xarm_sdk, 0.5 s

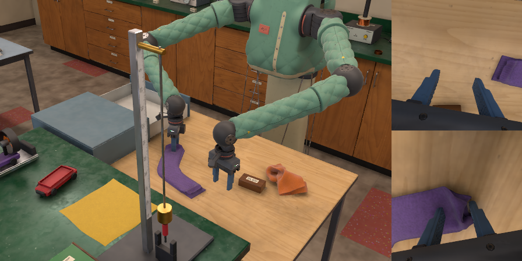R 772 -94 14, 6 4 -100, -88 -47 -7, 42. L 970 322 132, 0 0 -100, -9 -100 0, 56. Base. Camera 1967 1014 1065, -66 -55 -51, -64 76 2
right.set_servo_cartesian([771.5, -94.5, 14.4, -175.9, 0.1, -61.6])
right.set_gripper_position(322)
left.set_servo_cartesian([969.7, 322.4, 132.2, 179.8, 0.2, -5.4])
left.set_gripper_position(435)
base.move(0.0, 0.0, 0.0)

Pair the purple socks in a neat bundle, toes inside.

right.set_servo_cartesian([783.8, -86.7, 12.3, -175.9, 0.1, -61.6])
right.set_gripper_position(113)
left.set_servo_cartesian([970.3, 323.2, 130.6, 179.7, 0.3, -5.4])
